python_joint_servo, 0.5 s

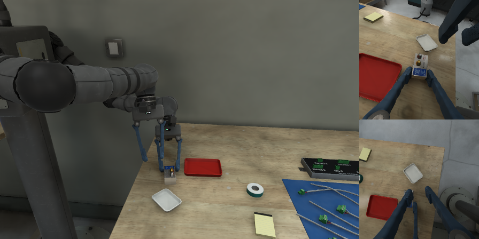R joints 90 37 -101 105 -148 122 107, 525 -240 120, 9 -38 -92, -99 -17 -3, 35. L joints 45 -3 -43 63 -142 84 -77, 579 -178 24, 1 -71 -71, -100 -1 0, 39. Camera 573 -866 528, 6 91 -41, 100 -6 0
right.servo_j([1.576, 0.647, -1.761, 1.829, -2.576, 2.123, 1.868])
right.gripper.move(0.035)
left.servo_j([0.779, -0.057, -0.745, 1.106, -2.484, 1.459, -1.339])
left.gripper.move(0.039)

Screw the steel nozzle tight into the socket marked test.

right.servo_j([1.720, 0.585, -1.945, 1.919, -2.542, 2.120, 1.898])
left.servo_j([0.779, -0.056, -0.745, 1.106, -2.484, 1.460, -1.339])
left.gripper.move(0.026)
